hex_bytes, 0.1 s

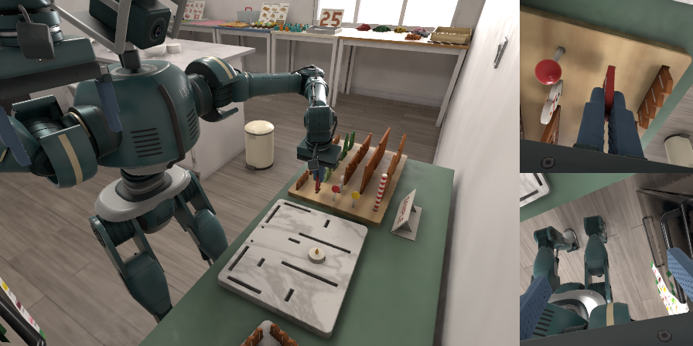R -259 180 363, 0 100 0, -64 0 -77, 110. L 168 493 720, 13 97 22, -86 0 52, 6. Base. Camera 573, -1 55 83, 100 1 0

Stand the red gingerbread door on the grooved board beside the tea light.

8008008008008008000008BC7F679E7BD8306A8FF0800800800
